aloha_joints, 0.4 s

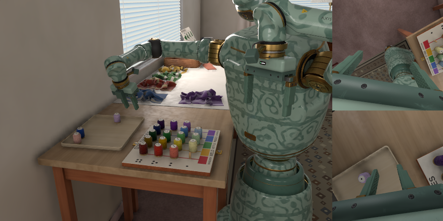R joints 110 60 -101 94 -136 135 -46, 479 -402 95, -35 -18 -92, -48 88 1, 42. L joints 148 62 -104 123 163 -124 105, 406 271 276, 0 0 -100, 0 -100 0, 110. Torso joints 189. Base. Camera 968 746 524, -47 -81 -35, -86 51 -3
[2.590, 1.085, -1.808, 2.146, 2.850, -2.172, 1.827, 1.00, 1.928, 1.048, -1.759, 1.641, -2.378, 2.363, -0.796, 0.39, 0.189, 0.000, 0.000, 0.000]

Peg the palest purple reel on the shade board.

[2.591, 1.085, -1.808, 2.146, 2.851, -2.172, 1.828, 1.00, 1.937, 0.950, -1.849, 1.260, -2.390, 2.304, -1.059, 0.39, 0.189, 0.000, 0.000, 0.000]
